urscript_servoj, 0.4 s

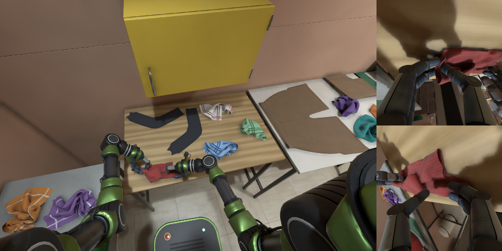R joints -12 -10 90 80 -64 85, 415 29 810, 12 58 -81, -16 -79 -59, 36, tips 0 -28 146, 12 25 147, -12 25 146. L joints 10 13 72 50 -108 97, 457 185 809, -36 -20 -91, 8 -98 18, 0, tips 0 9 143, 12 -7 145, -12 -8 145. Torso joints 682. Base. Head -9 54. Camera 104 -10 1678, 57 -9 -81, -15 -99 0
servoj([-0.2155, -0.1737, 1.5631, 1.3878, -1.1240, 1.4827]) # right
rq_move(182) # right
set_thumb([0.000, -0.028, 0.146]) # right
set_index([0.012, 0.025, 0.147]) # right
set_middle([-0.012, 0.025, 0.146]) # right
servoj([0.1693, 0.2222, 1.2643, 0.8763, -1.8792, 1.6961]) # left
rq_move(255) # left
set_thumb([0.000, 0.009, 0.143]) # left
set_index([0.012, -0.007, 0.145]) # left
set_middle([-0.012, -0.008, 0.145]) # left
set_torso([0.682])
set_base([0.000, 0.000, 0.0000])
set_head([-0.1517, 0.9508])

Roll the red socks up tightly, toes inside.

servoj([-0.1692, -0.1658, 1.5533, 1.3835, -1.1692, 1.4718]) # right
rq_move(173) # right
set_index([0.012, 0.030, 0.147]) # right
set_middle([-0.012, 0.030, 0.147]) # right
set_thumb([0.000, 0.006, 0.142]) # left
set_index([0.012, -0.005, 0.144]) # left
set_middle([-0.012, -0.005, 0.144]) # left
set_base([0.000, 0.000, 0.0001])
set_head([-0.1517, 0.9495])
